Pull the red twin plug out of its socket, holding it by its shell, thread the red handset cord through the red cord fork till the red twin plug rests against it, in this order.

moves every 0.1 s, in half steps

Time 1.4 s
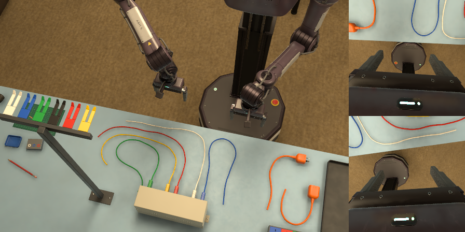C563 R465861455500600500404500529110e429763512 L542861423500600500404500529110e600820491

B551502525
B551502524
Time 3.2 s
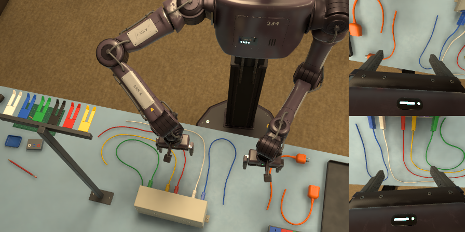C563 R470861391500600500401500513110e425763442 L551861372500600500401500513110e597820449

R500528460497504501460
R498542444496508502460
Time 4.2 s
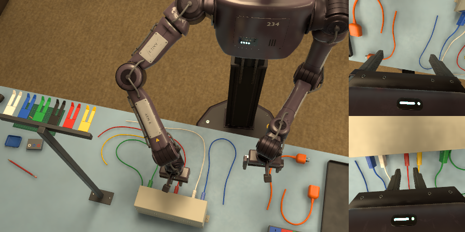C563 R469886367498600492403500524028e439777429 L551861372500600500401500513110e597820449

Re506496490
hold
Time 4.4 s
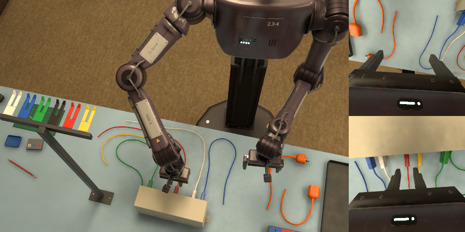C563 R469886367498600492403500524028e439776428 L551861372500600500401500513110e597820449

hold
R498520492500502500500
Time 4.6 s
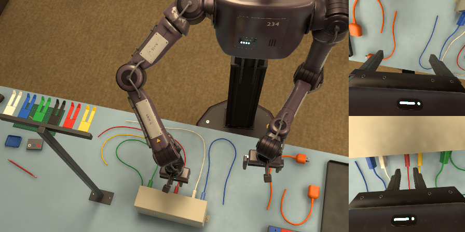C563 R469886367498600492403500524028e439776428 L551861372500600500401500513110e597820449

R494544480
R493554477499502502500
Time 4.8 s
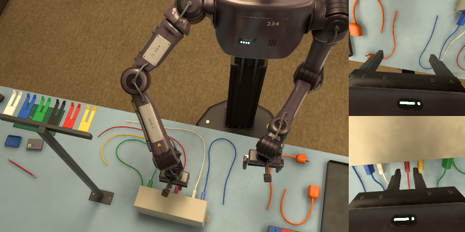C563 R468893364498600492403500525028e443779426 L551860372500600500401500513110e597820449

R496552481
R499544487
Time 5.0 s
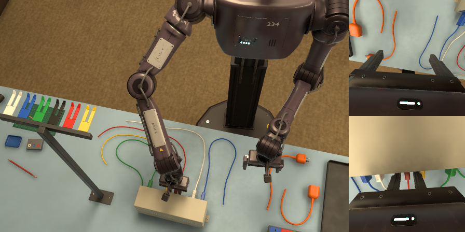C563 R467899362498600492403500525028e448782424 L551861372500600500401500513110e597820449

R500536496
R500524500
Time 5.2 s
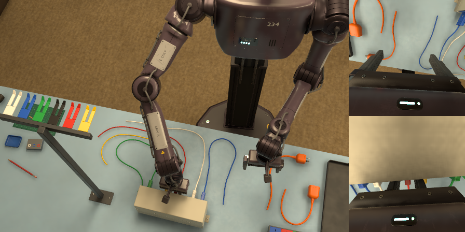C563 R467903361498600492403500525028e451785423 L551861372500600500401500513110e597820449

R502514501500500500500
hold
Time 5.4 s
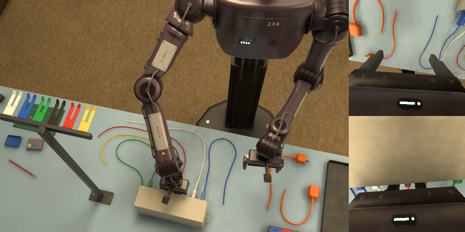C563 R467904361498600492403500525028e453786422 L551860372500600500401500513110e597820449

hold
hold
R501498503500500500471
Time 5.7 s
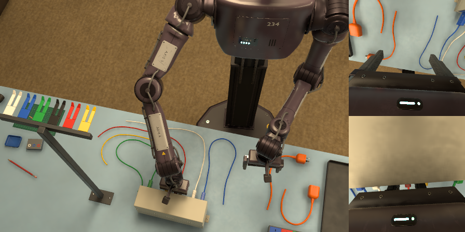C563 R467904361498600492403500525028e453786422 L551861372500600500401500513110e597820449

hold
hold
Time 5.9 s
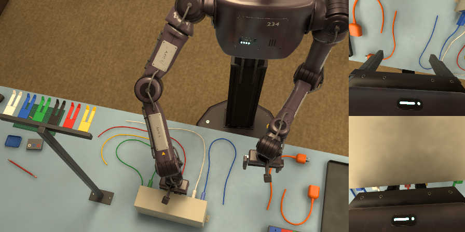C563 R467904361498600492403500525023e453786422 L551861372500600500401500513110e597820449

hold
hold
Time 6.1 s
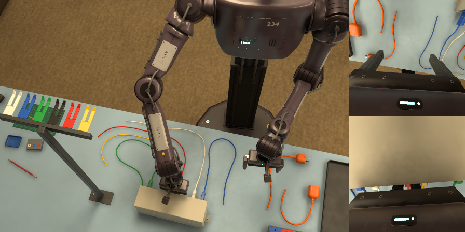C563 R467904361498600492403500525013e453786422 L551861372500600500401500513110e597820449

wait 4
R503496502
R504494505
hold
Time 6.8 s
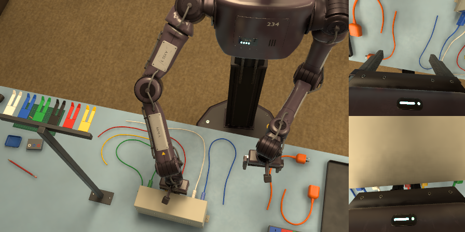C563 R467904361498600492403500525013e453786422 L551861372500600500401500513110e597820449

hold
hold
